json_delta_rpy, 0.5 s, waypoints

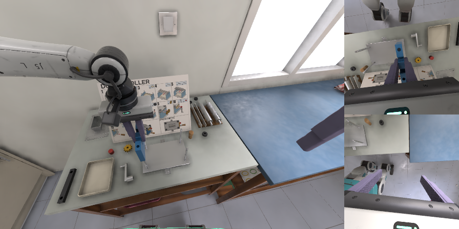R 271 -347 321, 0 0 -100, 0 -100 0, 128. L 377 118 176, 0 0 -100, -20 98 0, 18. Base. Head 0 46. Camera 149 0 532, 70 0 -72, 0 -100 0

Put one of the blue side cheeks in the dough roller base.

{"right": {"position": {"x": 1.1, "y": 0.1, "z": -0.8}, "rotation": {"roll": 0.0, "pitch": 0.1, "yaw": 0.0}}, "left": {"position": {"x": 3.5, "y": -1.5, "z": -16.2}, "rotation": {"roll": 0.5, "pitch": 0.1, "yaw": -0.4}, "grip": 0.00}, "base": {"forward": -0.1, "left": 0.3, "turn_left": 0.0}, "head": {"pan": -0.1, "tilt": 0.0}}
